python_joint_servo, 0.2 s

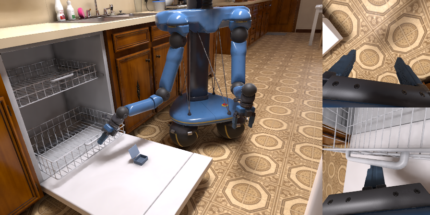R joints 62 18 75 -17 -52 -111, 321 -783 270, 11 -69 -72, -78 39 -49, 0. L joints -20 17 100 5 -114 21, 494 46 330, 0 -8 -100, 2 100 -8, 94. Torso joints 120. Camera 1552 -644 1024, -89 18 -42, 22 97 -5
right.servo_j([1.089, 0.319, 1.304, -0.289, -0.902, -1.946])
right.gripper.move(0.000)
left.servo_j([-0.351, 0.288, 1.739, 0.083, -1.995, 0.362])
left.gripper.move(0.094)
torso.move(0.120)

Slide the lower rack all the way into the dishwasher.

right.servo_j([1.161, 0.355, 1.247, -0.233, -0.864, -2.029])
left.servo_j([-0.352, 0.288, 1.739, 0.082, -1.995, 0.362])
